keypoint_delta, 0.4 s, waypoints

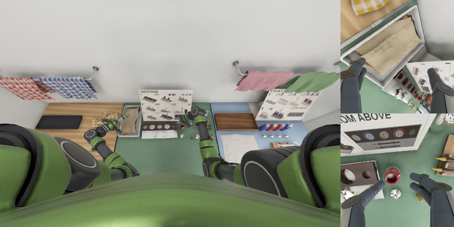R 116 889 349, 1 100 0, 100 -1 1, 53, tips 0 -35 145, 12 35 147, -12 35 146. L -368 832 340, 32 83 46, 53 -56 64, 126, tips 0 75 145, 12 -74 147, -12 -74 147. Base. Head 0 63. Camera 959, 0 89 46, 100 0 0

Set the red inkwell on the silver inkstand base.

R488503501494499500503500500t500499500i500501500m500501500 L500500500t500500500i500501500m500500500 B500500500
